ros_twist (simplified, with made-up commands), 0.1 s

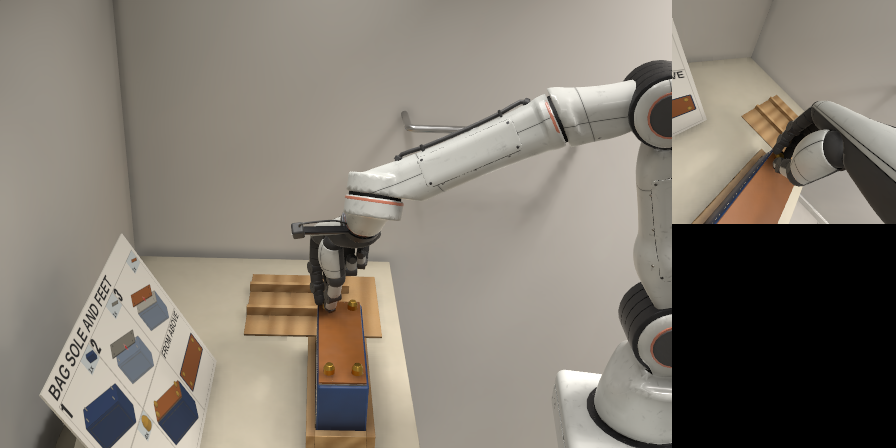R 597 -84 141, 2 0 -100, 42 -91 1, 4, tips 21 54 176, 34 79 178, 8 79 178, -14 57 88, -30 56 79. Base. Camera 431 1058 862, 12 -89 -45, -99 -16 4

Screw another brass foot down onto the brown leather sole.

twist: {linear: {x: 0.006, y: 0.004, z: 0.002}, angular: {x: 0.01, y: -0.04, z: -1.97}}
gripper: {position: 0.000}
thumb: {thumb_x: 0.000, thumb_y: 0.000, thumb_z: 0.000}
index: {index_x: 0.000, index_y: 0.000, index_z: 0.000}
middle: {middle_x: 0.000, middle_y: 0.000, middle_z: 0.000}
ring: {ring_x: 0.009, ring_y: 0.011, ring_z: -0.023}
little: {little_x: -0.009, little_y: 0.010, little_z: -0.012}
cmd_vel: {linear: {x: 0.000, y: 0.000}, angular: {z: 0.00}}
